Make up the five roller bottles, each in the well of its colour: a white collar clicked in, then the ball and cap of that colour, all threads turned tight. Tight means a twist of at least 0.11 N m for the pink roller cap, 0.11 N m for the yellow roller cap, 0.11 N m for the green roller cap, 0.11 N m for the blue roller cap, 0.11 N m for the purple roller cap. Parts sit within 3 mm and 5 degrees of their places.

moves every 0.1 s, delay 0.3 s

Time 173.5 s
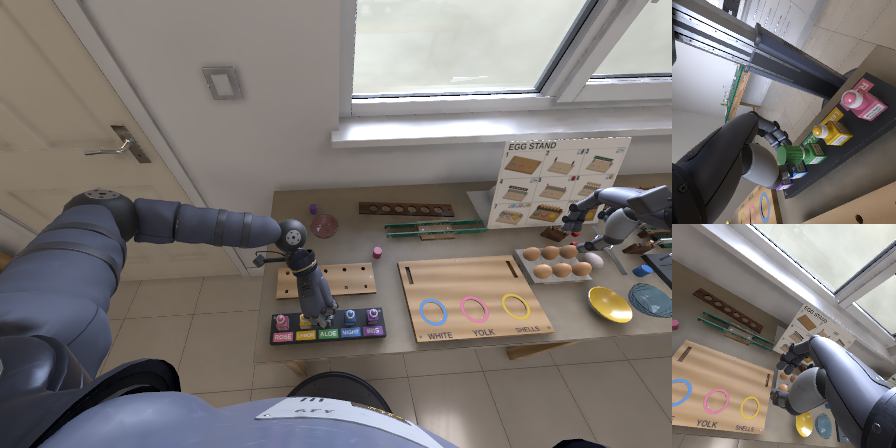C552 R609590312500600500515500599029t515525624i523569625m506569625r490540566l478539559e639548215 L494655300542591501493502600018t512470624i523435625m505438624r490457556l478458551e406578311 E509553

hold
L500502501500502500500
L500502502500511500500
L500502502501521501500t506483495i497514496e523498513
L500502503501525501500
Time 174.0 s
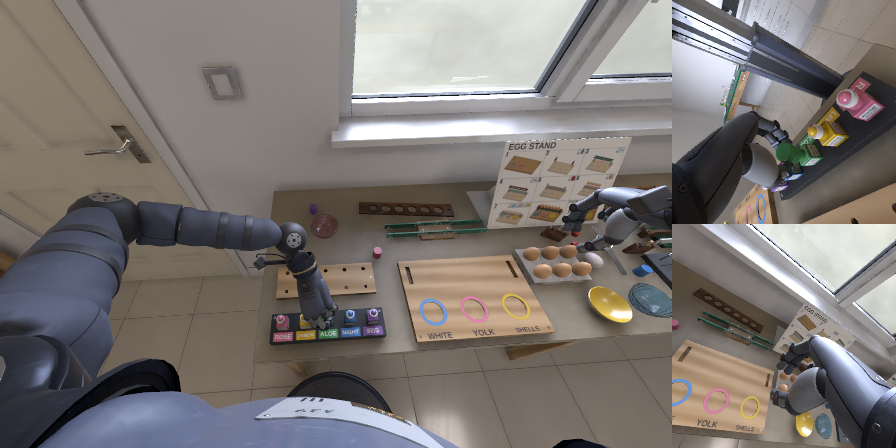C552 R609590312500600500515500599029t515525624i523569625m506569625r490540566l478539559e639548215 L494656300542591500494502600016t512468623i524434625m507439624r490457556l478458551e407578311 E509553

L500501503500524500500
L500501502500516500500
hold
hold
hold
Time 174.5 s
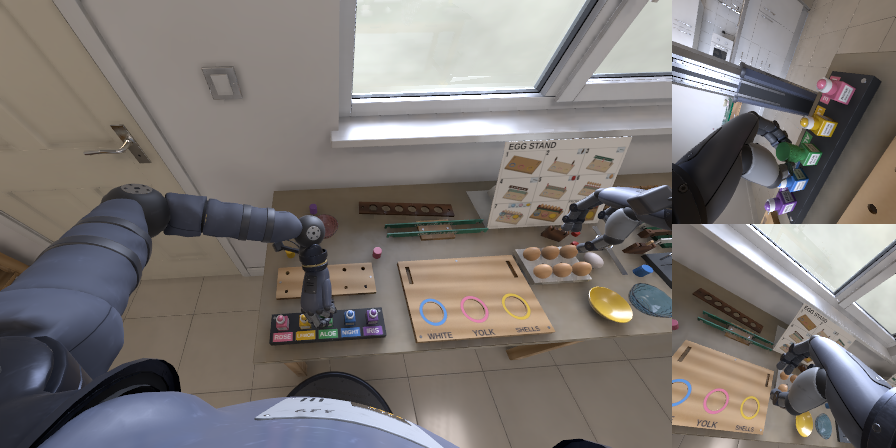C552 R609590312500600500515500599029t515525624i523569625m506569625r490540566l478539559e638548214 L494657300540591485531502595017t515468624i523433625m507440623r490457556l478458551e417578316 E509553

hold
L500500500t503488496i499511497m500502499
Lt501496499i500503499m500501500
L499499501t500501500i500499500m500499500
L500498501500500501500t500502500i500498500m500498500
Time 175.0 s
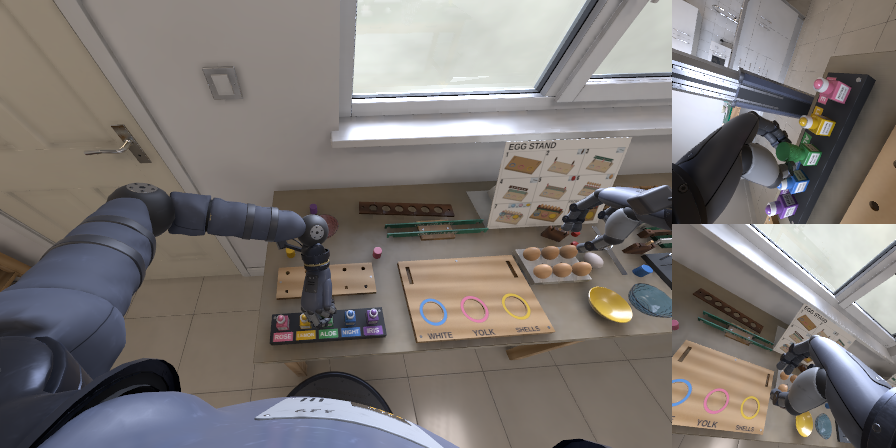C552 R609589312500600500515500599029t515525624i523569625m506569625r490540566l478539559e639548215 L494657300539591485532502595017t515468624i523433625m507440623r490457556l478458551e418578317 E509553

L501498499503500508500t500503500i499497500m500496500
L503499497506500514500t500505500i500496500m500494500
L504499497507500517500t500507500i500494500m500492501r500501502l500501501e528489512
L503499497507501518500i501497500m500493501r500502506l501502505e531488512
L503499497507501517500i501501500r500502504l500502504
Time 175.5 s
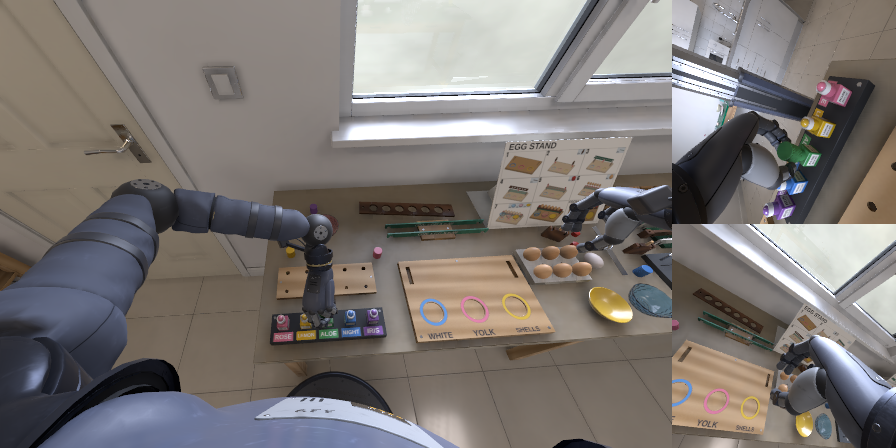C552 R610589312500600500515500599029t515525624i523569625m506569625r490540566l478539559e639548214 L494656300529595489532501595025t515472624i523429625m507436624r490457556l478458551e423576319 E509553

L503500497506500516500m500497501r500502507l501502506
L501500499504500510500
L500500500r500501505l501500504
Lt500501501r500500502
hold
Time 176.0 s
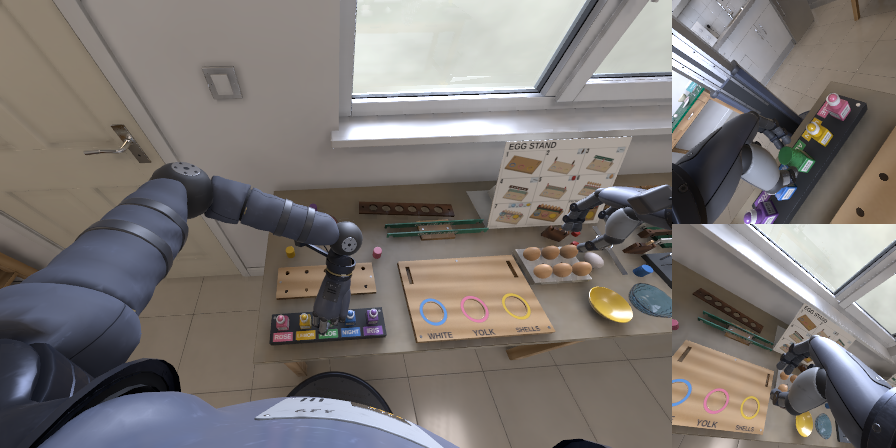C552 R609589312500600500515500599029t515525624i523569625m506569625r490540566l478539559e638548214 L494656299500600500533500595035t515478624i524428625m507428625r490460564l478461557e437572323 E509553

hold
Le495510496
Le490521492
Le489526489
Le491526488
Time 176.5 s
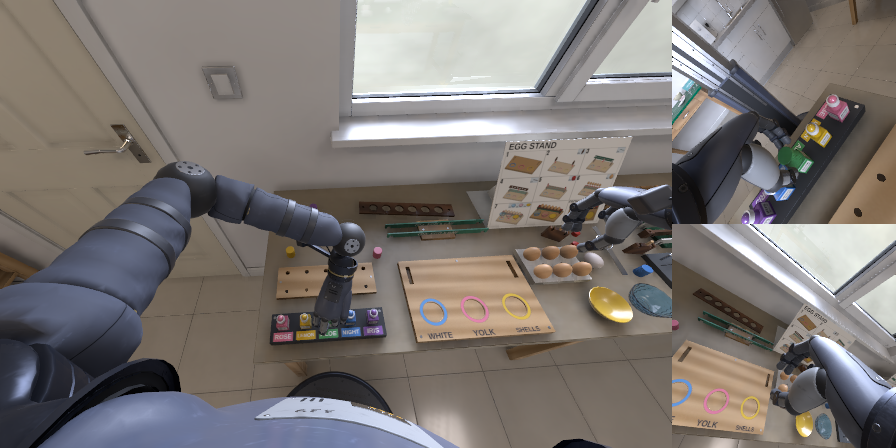C552 R609589312500600500515500599029t515525624i523569625m506569625r490540566l478539559e639548214 L495656299500600500533500594036t514479625i524428625m507428625r490460566l479461559e437574322 E509553

Le492526487
Le494523488
hold
hold
hold
